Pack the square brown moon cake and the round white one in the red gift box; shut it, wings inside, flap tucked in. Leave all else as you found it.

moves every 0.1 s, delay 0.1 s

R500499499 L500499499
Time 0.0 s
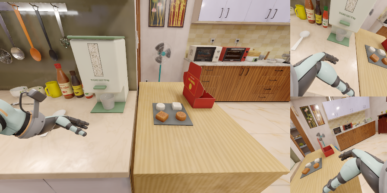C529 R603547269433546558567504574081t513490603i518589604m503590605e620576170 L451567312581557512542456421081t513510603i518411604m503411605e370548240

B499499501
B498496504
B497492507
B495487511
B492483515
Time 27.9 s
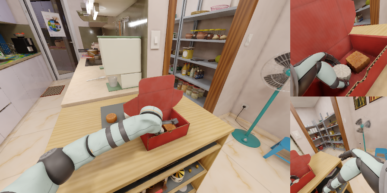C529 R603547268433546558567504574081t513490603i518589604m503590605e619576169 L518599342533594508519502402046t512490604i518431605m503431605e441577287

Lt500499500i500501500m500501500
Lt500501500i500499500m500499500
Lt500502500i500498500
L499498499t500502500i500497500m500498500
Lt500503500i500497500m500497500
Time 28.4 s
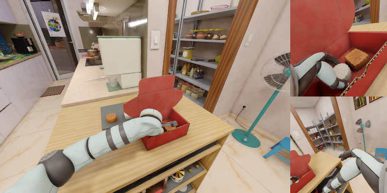C529 R603547268433546558567504574081t513490603i518589604m503590605e619576169 L518601342533594508519502402050t512492604i518430605m503429605e440579287

Lt500506500i500494500m500494500
Lt501507500i500493500m500493500
Lm501495500
hold
hold
Lt500501500
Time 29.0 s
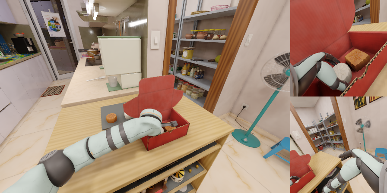C529 R603547268433546558567504574081t513490603i518589604m503590605e619576169 L518601342533594508519502402065t513499604i518422605m503422605e440578287

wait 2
R497497504501499500500t500505501i500495501m500494500 L499493499
R493496511503497499500t500511501i500489501m500489500 L499486499
R488495519506495499500i500488501m500488500 L499478499
R484494527508493499500t500506500i500495500m500494500 L498470498501500500500t500502500i500498500m500498500
R480492535509492498500t500505500i500496500m500495500 L497463495504499501500t500507500i500493500m500492500
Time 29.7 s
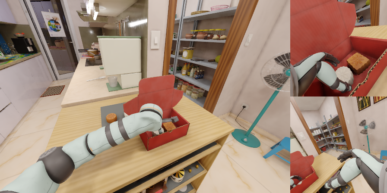C529 R599545275430543557562498578066t513500605i518578606m503579605e622576174 L518595342533594508519502402065t513500604i518422605m503422605e441576288

R476491539511491498500t500504500m500498500e519503543 L494460492506498502500t500511499i500492500m500488500
R473490540512491499500t500516500i500490500m500494500e516502548 L489460488510496503500
R472489539512492499500t500503500i500499500m500499500 L486463484513495504500i500495499
R471488538512492498500t500499500 L481466482516495504500
R470488538512493498500m500501500 L477469482517494505500
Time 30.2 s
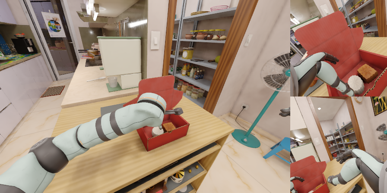C529 R586541297421534552548480586051t513509605i518572606m503574605e632576197 L513575337528592527525521405081t513510603i518412605m503410605e438568290

R470488538512493499500 L474471483517493505500e486491501
R470488537512493499500t500498500 L471473485517492505500
R469488537512494499500 L468477487516492505500
R468487536511495499500 L465480490516492505500
R468487535511495499500 L462484493517492505500
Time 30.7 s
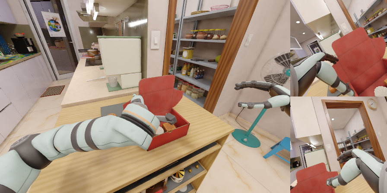C529 R569535318416526547535460585059t513504605i518575606m503575605e635567221 L497560330515580558533551421081t513511603i518411604m503410605e430565289

R469488535512495499500 L460488497517491505500
R469489536512496498500e483512556 L461493503516491505500
R468489536511496498500 L462496509516491505500e472505490
R467489536511497498500 L465500516516491505500e475505490
R466489535512497498500 L470503521516490505500e480501491
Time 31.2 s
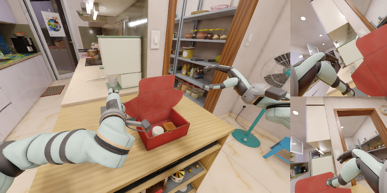C530 R552529338412519544526442577059t513504605i518575606m503575605e629566248 L476555333497559581538575447081t513511603i518411604m503410605e415567285

R465490535511497498500 L477504523514491505500e489501495
R465490535511498498500 L485504522512493504500
R466493536511498498500 L491503518509495503500
R467493536511499498500 L495501512506497502500
R470494531509500498500 L498500505
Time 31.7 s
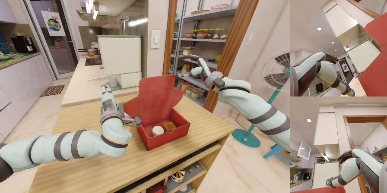C530 R534525358411514543519426565059t513504605i518575606m503575605e612569272 L466556345481539590538588470081t513511603i518411604m503410605e410567282

R475495526508500498500
R482497518506500498500
R488498511503500498500
R494498505
R498498501501500500500
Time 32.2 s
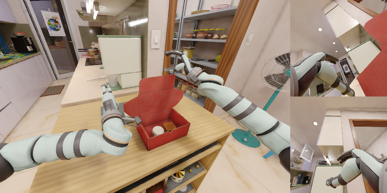C530 R524523370411513543516419556059t513504605i518575606m503575605e600564283 L466557346481537591538588472081t513511603i518411604m503410605e411566282

hold
hold
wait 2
R499498497
R499497497
hold
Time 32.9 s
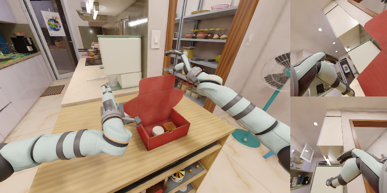C530 R524523370411512543516418556059t513504605i518575606m503575605e599564283 L466557346481537591537588471081t513511603i518411604m503410605e411566282

hold
hold
R499502498
R499506497
R500511496
R501513494500501500500
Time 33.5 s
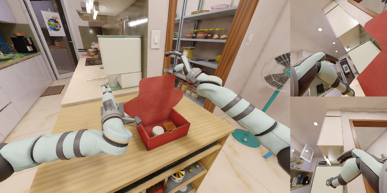C530 R524525370411513543516419556059t513504605i518575606m503575605e599565283 L466557346481537591538588471081t513511603i518411604m503410605e411566282

R503510490
R504505486
R505505483
R506506483t498493499
R505507483t497491499
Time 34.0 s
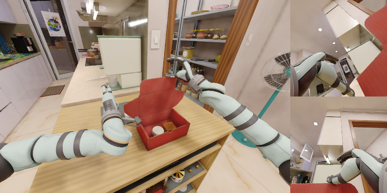C530 R526530364411513544516419556052t515510605i518575606m503575605e602573280 L466557346481537591537588471081t513511603i518411604m503410605e410566283

R505509484t496489499
R504511485500499499500t495486499
R503514487499500498500t493483499
R501517490498500496500t491480498
R499520492498500495500t489476498
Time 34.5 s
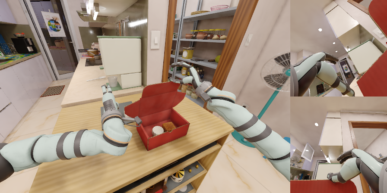C529 R530533356411513544516419557047t519516604i518575606m503575605e607579274 L466557347481537591537588472081t513511603i518411604m503410605e410567283

R498521495498500494500t488475497
R498519496498500494500t491482496
R498516495498500494500
R499516496498500494500t495495498
R498518499497500493500t496498499
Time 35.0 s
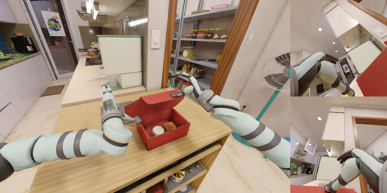C530 R530544352413525543507421561069t510494603i518575606m503575605e613578269 L466557346481537591538588471081t513511603i518411604m503410605e411566282

R497518502497500493500t497500499
R497516503497500494500t497501499
R498513502498500495500t497502499
R504508496499501496500t497503499
R510502489499502498500
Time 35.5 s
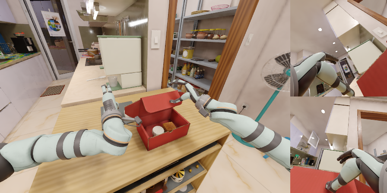C530 R530553353416536541499424565064t511498603i518575606m503575605e615574268 L466557346481537591538588471081t513511603i518411604m503410605e411566283

R516498484499503500500t498501499
R522498484499505501500
R529500494498508501500t500500501
R534503506497510501500t503503502
R539505516497512502500
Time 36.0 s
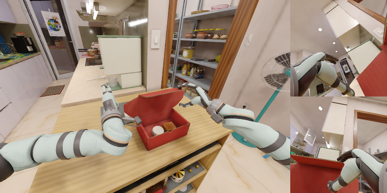C530 R540554348420538547505426567062t509501602i518575606m504575605e620577259 L466557346481537591537588471081t513511603i518411604m503410605e410566283

R542506521497514502500
R541507523496514502500
R538506526496514502500e495506504
R529507532496515502500e486511514
R518507538496515502500
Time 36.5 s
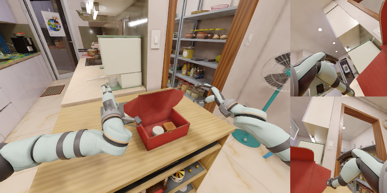C530 R563558360432539562524431568059t512504604i518575606m503575605e621580256 L466557346481537591537588471081t513511603i518411604m503410605e410566282

R505505539497513501500
R494503537498510501500
R485501530499506501500
R480499522500503500500
R481498514
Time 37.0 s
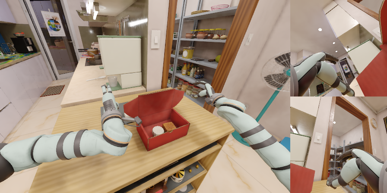C530 R566562381444540572539436566059t512504604i518575606m503575605e607587269 L466557346481538591537588471081t513511603i518411604m503410605e411566282

R486498509
R493498504
hold
hold
R497497498 L502498500
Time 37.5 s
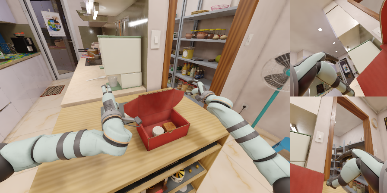C530 R560562386445541573539435565059t512504604i518575606m503575605e601587274 L466557346481537591538588471081t513511603i518411604m503410605e411566282

R495497498 L504499501
R493498499 L507499502
R492498498 L509498502
R493498493 L510499499
R496499489 L510499494
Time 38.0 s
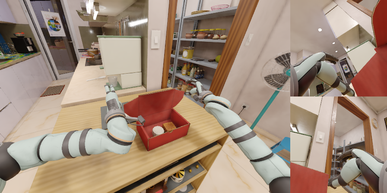C530 R558562385445540573539435565059t512504604i518575606m503575605e599588275 L469557348481537591538588471081t513511603i518411604m503410605e414567284

R498499487 L509499490
R500499485t502498501 L509499489
R500498485 L509499489t503500500
R500499486t505495501 L509499489t505501500e511514500
R499499486t506494500 L509500490t507501500e512516500
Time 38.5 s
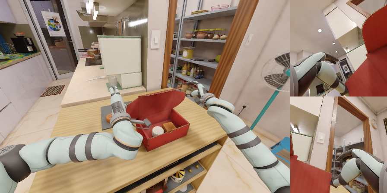C530 R558562379445541573539435565055t509507605i518575606m503575605e601592271 L474557343481537591537588471081t508510603i518411604m503410605e418571284

R497499485t507493500 L510500491t508502500e512512500
R495499487499499500500t507493499 L511500493500502500500t509502500e509507500
R494500489498498500500t507493499 L511499495499505501500t508502500e504501500
R493501491498496501500 L511500499497510502500t507502500e494490501
R493500493497494501500 L511500502496514503500e486479502
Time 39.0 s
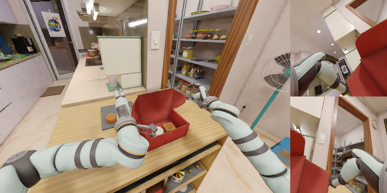C529 R557563373444542572538436567059t513503605i518575606m503575605e604594268 L480558340484538591535588469081t513510603i518411604m503410605e422576285

R493499493497493500500 L511500502496516504500e482473501
R493499493497493500500 L511499502496517504500e482471499
R493499493497493500500t501499500 L511498501496517504500t501501499e482471498
R493499494497494500500t501500500 L510499501496517504500e483472496
R492498494496494500500t500501500 L510499501496517504500t500500499e483473495
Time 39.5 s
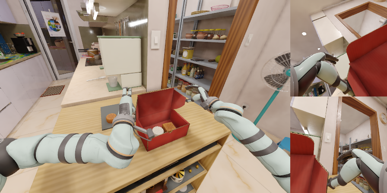C530 R553563369436545562530440574062t516500604i518575606m503575605e610588266 L488558341508545589517587454081t516511603i518411604m503410605e413562284

R492498494496493500500t499501500 L510498500497517505500t502501500
R492499495497493500500t499501500 L510498500497518505500
R493499496497494500500t500501500 L510497500497518505500t502500500
R494499496497494499500e507478502 L509498500497517505500t503499500
R494498496497494499500t501501500 L510499500498517505500t502498500
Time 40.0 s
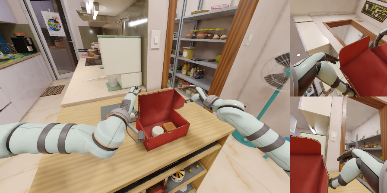C530 R550564367429548551520445581060t513503604i518575606m503575605e614579266 L494558342530552580492585448081t514512603i518411604m503410605e405550281

R493499495497494499500 L510499499498518505500t503498500e493484494
R493499495497494499500 L510499499498518505500
R493499496496493499500 L510499498499517506500t501497500
R495500495496494499500t502498501 L510499495500517506500t502497501
R498501492496495499500 L509501491502516507500t500496501
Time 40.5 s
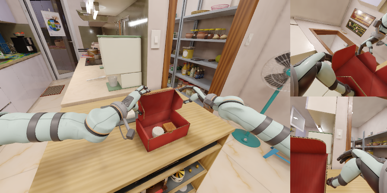C530 R546564365424553539509449586057t512505604i518575606m503575605e617567267 L501559341548559565466581452081t515512602i518411604m503410605e402542278

R501503490496495499500t502497501 L509502487504515508500t502496501
R502505490495495498500t502497500e503490497 L510505485505515509500t500495501
R502507490495494498500e501495499 L510508485504514510500t501496501
R501509491495494498500 L509510486503513510500t498496501i501502501
R501511491495495498500t502498499 L509511487502512510500t502497501
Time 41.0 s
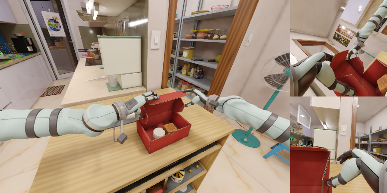C530 R547568361423557527499456590059t513503605i518575606m503575605e620561265 L506562335555563555442576471081t515510602i517409603m503410605e401539277

R501512492495495498500 L508513489501511510500t501497500
R501512493495494498500 L508514489501511509500i501503501
R500512493495495498500 L507514490501510508500t500498500
R500513494496495498500t501499500 L505515491501509506500t498498500
R500510496497496498500 L503514492502507504500t502498501m500502501
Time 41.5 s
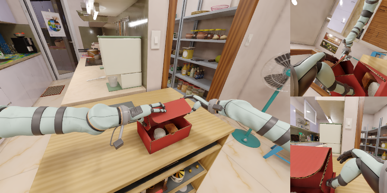C530 R548575356423562514488465593060t513503604i518575606m503575605e620565265 L510570329554571546425565488081t515508602i518411604m503409605e404537278

R500507497498498498500t501500500 L501513493502506502500m500503501
R500504498499499499500 L499512493502505501500t503498501m500504501
R499502499 L498510494503503500500t501499500i499500500m500505501
L498507495503502500500t499501501i499499500m500507502
R499499498t501501501 L498505496502502500500t498503501m500508502
